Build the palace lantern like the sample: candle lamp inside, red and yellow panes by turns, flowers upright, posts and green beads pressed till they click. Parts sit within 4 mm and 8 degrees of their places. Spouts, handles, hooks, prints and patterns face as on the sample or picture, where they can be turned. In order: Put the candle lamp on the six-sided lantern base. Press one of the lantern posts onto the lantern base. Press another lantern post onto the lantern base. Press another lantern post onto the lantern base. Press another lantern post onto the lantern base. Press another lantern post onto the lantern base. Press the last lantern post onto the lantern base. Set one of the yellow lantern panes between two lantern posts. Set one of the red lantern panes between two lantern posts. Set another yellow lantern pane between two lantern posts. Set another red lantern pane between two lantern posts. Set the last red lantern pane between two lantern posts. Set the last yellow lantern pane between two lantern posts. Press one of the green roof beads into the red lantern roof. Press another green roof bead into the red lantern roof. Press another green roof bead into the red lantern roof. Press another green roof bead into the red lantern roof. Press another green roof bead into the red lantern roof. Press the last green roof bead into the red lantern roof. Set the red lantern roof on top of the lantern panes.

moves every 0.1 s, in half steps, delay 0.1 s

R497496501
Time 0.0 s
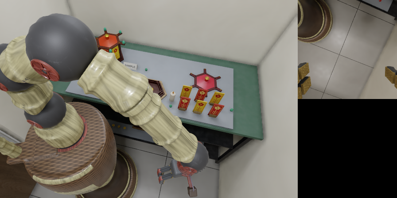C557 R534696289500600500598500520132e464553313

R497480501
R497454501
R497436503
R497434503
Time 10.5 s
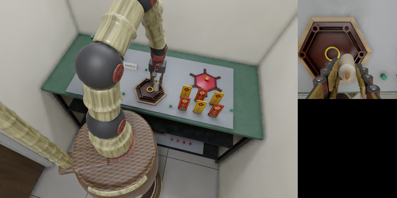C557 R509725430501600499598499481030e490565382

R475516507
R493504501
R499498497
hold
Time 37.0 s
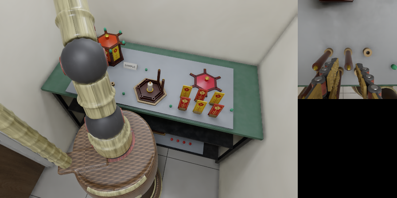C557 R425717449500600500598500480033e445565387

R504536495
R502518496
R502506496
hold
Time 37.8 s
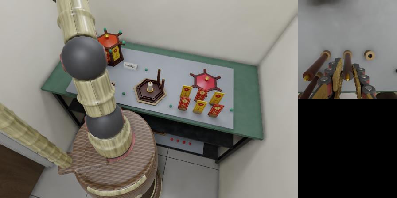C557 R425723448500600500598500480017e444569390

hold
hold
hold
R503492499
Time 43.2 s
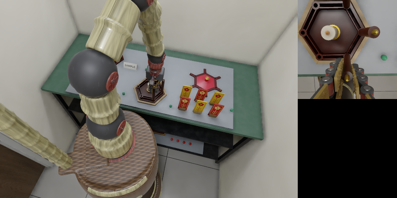C557 R511720412501600500598500480016e491557370

hold
R497496497500500500500
hold
R497496497500500500514
R496496494
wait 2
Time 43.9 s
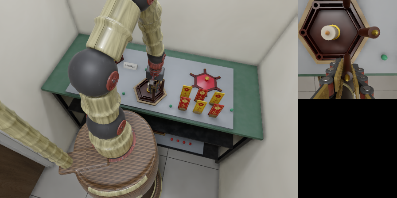C557 R511720412501600501598500480016e490557370

hold
hold
R500496500
R498476499
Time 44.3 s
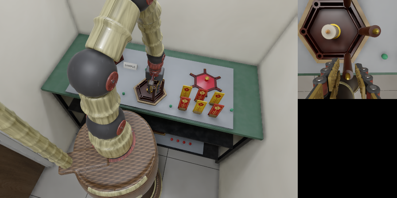C557 R511720412500600500598500480030e490557370

R499442497
R499412497500500500500
R495398496499500502503
R472410504
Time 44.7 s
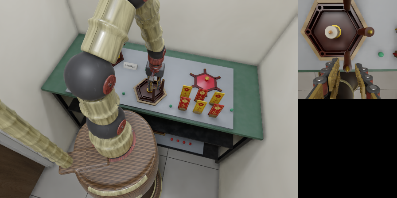C557 R511707412500600501598500480030e485548359

R441436512498500499500
R412470517
R398496520
R396510521
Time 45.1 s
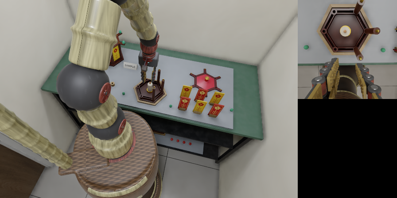C557 R497696415501600500598499480033e476544355

R396514519
R395514517
R395514517
R395514518
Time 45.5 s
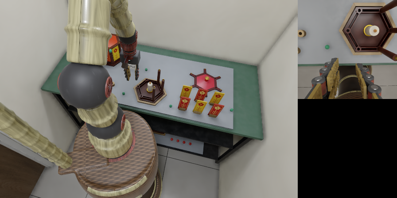C557 R474699420502600500598498480033e468545359

R394514520
R396514521
R396516519
R396516519
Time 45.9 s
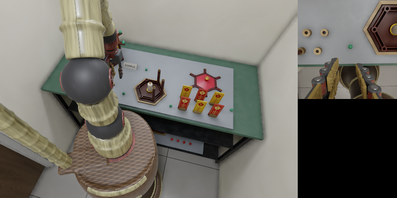C557 R452702425502600500598498480033e459549365

R396514519
R396514519
R396514519
R403514518
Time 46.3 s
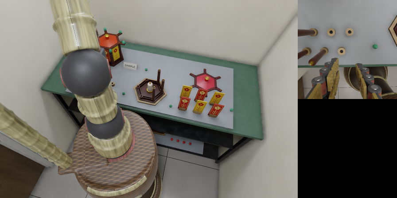C557 R426706430502600500598498480033e447553371

R415512516
R443506511
R477500503
hold
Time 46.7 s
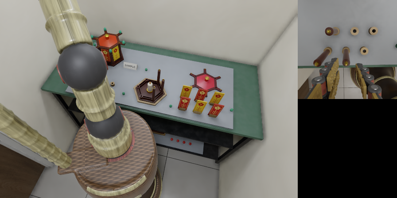C557 R413708433501600500598499480033e441556374

hold
hold
hold
hold
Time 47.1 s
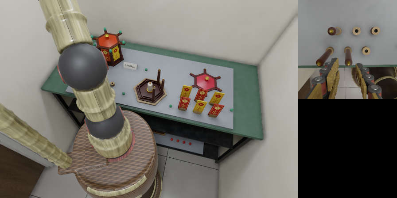C557 R413708433500600500598500480033e441556374

R502498501
hold
R503498499
hold
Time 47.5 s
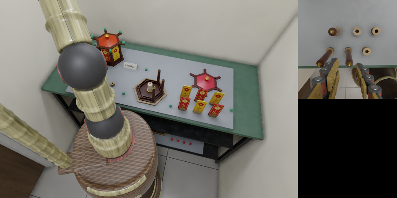C557 R413709433500600500598500480033e441557375

hold
R505520498
R510544498
R508556497
R504552500502500501490
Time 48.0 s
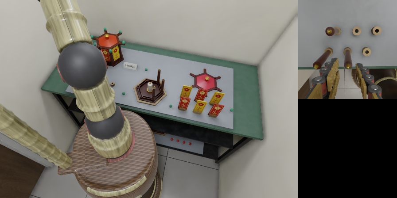C557 R414715433500600500598499480033e439561379

R503536497
R503518497
R502504496
hold
